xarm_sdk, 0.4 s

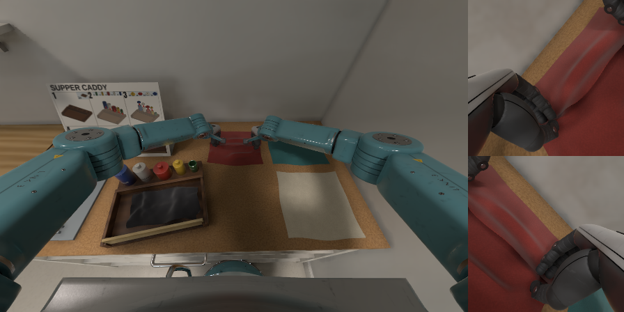R 632 -98 813, 0 1 -100, 100 10 0, 12, tips 16 33 122, 21 57 122, 4 64 124. L 643 85 812, 1 0 -100, -98 19 -1, 3, tips 16 -40 120, 20 -54 121, 4 -61 123. Base. Head 0 52. Camera 142 0 1358, 62 0 -79, 0 -100 0
right.set_servo_cartesian([632.3, -97.9, 813.2, -179.9, -0.5, 95.5])
right.set_gripper_position(109)
right.move_thumb(16.4, 32.9, 121.7)
right.move_index(20.9, 56.6, 122.2)
right.move_middle(3.9, 63.7, 123.7)
left.set_servo_cartesian([642.9, 85.1, 812.4, -179.6, -0.2, -100.9])
left.set_gripper_position(27)
left.move_thumb(16.4, -39.7, 119.8)
left.move_index(20.2, -54.1, 121.3)
left.move_middle(4.0, -61.3, 122.5)
base.move(0.0, 0.0, 0.0)
head.move(0.1, 52.0)

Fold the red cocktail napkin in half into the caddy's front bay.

right.set_servo_cartesian([633.3, -97.9, 811.2, -180.1, -0.4, 95.5])
right.set_gripper_position(0)
right.move_thumb(16.0, 41.0, 120.6)
right.move_index(20.1, 50.9, 121.7)
right.move_middle(4.7, 57.4, 123.6)
left.set_servo_cartesian([644.0, 85.1, 812.4, -179.4, -0.2, -100.9])
left.set_gripper_position(304)
left.move_thumb(14.3, -20.0, 125.3)
left.move_index(22.0, -73.2, 126.0)
left.move_middle(4.0, -68.3, 125.5)
head.move(0.0, 52.0)
